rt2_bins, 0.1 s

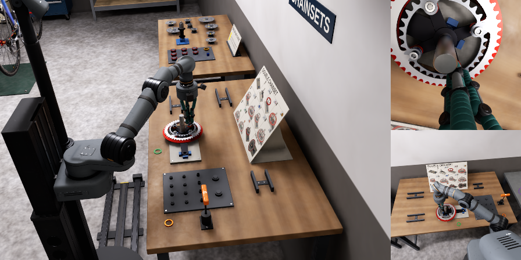R 492 380 65, 0 0 -100, -93 37 0, 12. Base. Camera 455 -1169 1070, 3 82 -57, 100 -8 -5

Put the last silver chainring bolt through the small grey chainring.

0 128 128 127 129 129 91 211 128 128 128
